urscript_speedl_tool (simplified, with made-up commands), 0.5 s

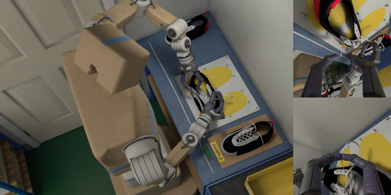R 162 1560 706, 55 18 82, 33 85 -41, 0, tips 0 -7 131, 0 6 130. L 33 1541 743, 20 82 -53, 92 -35 -19, 20, tips 0 19 146, 0 -18 146. Base. Camera 1660, -11 90 41, 99 12 0

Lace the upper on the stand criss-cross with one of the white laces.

right: speedl(in_tool([-0.027, -0.004, 0.011, -0.10, -0.10, -0.03]), a=5)
right: rq_move(255)
right: set_thumb([0.000, 0.000, 0.000])
right: set_index([0.000, 0.000, 0.000])
left: speedl(in_tool([0.000, 0.000, 0.000, 0.00, 0.00, 0.00]), a=5)
left: rq_move(215)
left: set_thumb([0.000, 0.000, 0.000])
left: set_index([0.000, 0.000, 0.000])
set_base([0.000, 0.000, 0.000])
